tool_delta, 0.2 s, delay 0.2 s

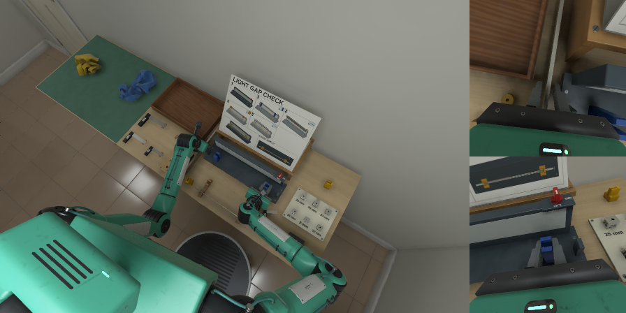R 86 1113 314, 48 53 70, 82 0 -57, 20. L -227 1141 563, 25 89 38, 83 0 -56, 24. Base. Camera 2022, -6 92 39, 100 6 0

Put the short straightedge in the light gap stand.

R499500501500500500480 L502500501500500500500 B500500500
